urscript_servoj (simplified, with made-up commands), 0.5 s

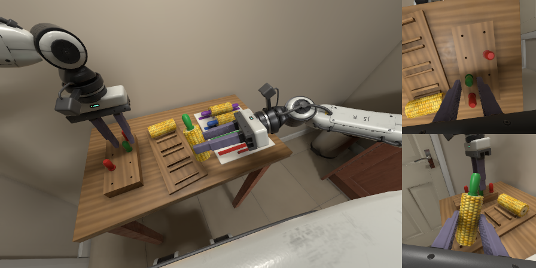R joints 55 75 -68 127 -44 34 -48, 376 -79 114, 14 93 -34, 92 -26 -31, 42. L joints 120 29 -120 96 116 -75 63, 470 140 84, 0 0 -100, -11 99 0, 34. Torso joints 276. Base. Head -16 49. Camera 145 -21 422, 64 -18 -75, -27 -96 0
right: servoj([0.9617, 1.3153, -1.1879, 2.2146, -0.7655, 0.5876, -0.8322])
right: rq_move(171)
left: servoj([2.1014, 0.5036, -2.0898, 1.6813, 2.0184, -1.3025, 1.1014])
left: rq_move(186)
set_torso([0.276])
set_base([0.000, 0.000, 0.0000])
set_head([-0.2716, 0.8481])

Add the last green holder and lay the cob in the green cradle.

right: servoj([1.1007, 1.3315, -1.3389, 2.2220, -0.7049, 0.5549, 0.1929])
right: rq_move(177)
left: servoj([2.0641, 0.4943, -2.1306, 1.6980, 1.9848, -1.2363, 1.1163])
left: rq_move(254)
set_torso([0.274])
set_base([0.000, 0.000, -0.0002])
